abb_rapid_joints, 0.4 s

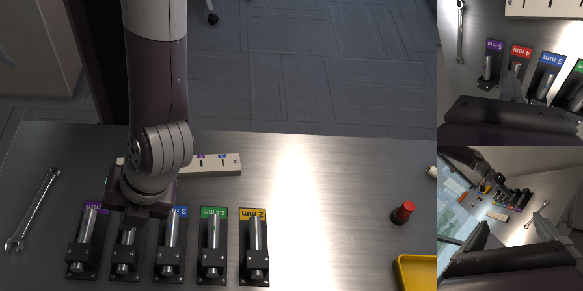R joints 20 2 83 98 -74 -68 -158, 358 -84 985, 53 76 -39, 65 -65 -38, 94. L joints 5 58 22 68 30 38 -29, 527 160 861, -1 -31 -95, 0 95 -31, 0. Torso joints 782. Camera 803 285 1443, -60 3 -80, -2 100 5
T_ROB_R: MoveAbsJ [19.6,1.6,83.0,97.8,-73.7,-67.9,-158.1], vmax, fine, tool0;
T_ROB_R: g_MoveTo 94.0;
T_ROB_L: MoveAbsJ [4.9,57.6,21.7,68.4,29.6,38.3,-29.3], vmax, fine, tool0;
T_ROB_L: g_MoveTo 0.0;
Set_torso [781.6];

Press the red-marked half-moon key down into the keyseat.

T_ROB_R: MoveAbsJ [19.2,2.0,82.8,97.3,-73.5,-67.7,-157.6], vmax, fine, tool0;
T_ROB_L: MoveAbsJ [4.8,61.2,21.5,65.7,30.0,37.8,-29.8], vmax, fine, tool0;
